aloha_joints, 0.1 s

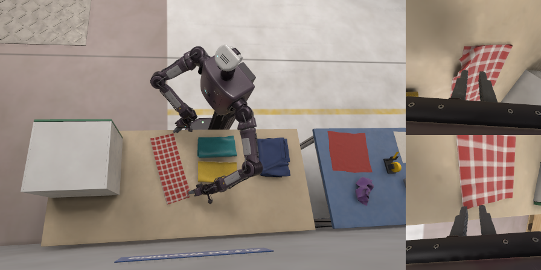R joints 62 17 -130 103 -35 -74 85, 342 -62 888, 61 -4 -79, 77 -22 60, 19. L joints 61 64 -122 76 8 10 -173, 499 381 888, 54 -34 -77, 80 -9 60, 18. Torso joints 934. Base. Camera 703 485 2686, -27 -21 -94, -82 57 10
[1.067, 1.118, -2.128, 1.335, 0.133, 0.170, -3.015, 0.17, 1.074, 0.288, -2.276, 1.790, -0.604, -1.290, 1.488, 0.17, 0.934, 0.000, 0.000, 0.000]

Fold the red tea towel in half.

[1.120, 1.168, -2.156, 1.400, 0.092, 0.161, -3.027, 0.19, 1.044, 0.332, -2.206, 1.838, -0.659, -1.315, 1.472, 0.20, 0.934, 0.000, 0.000, 0.000]
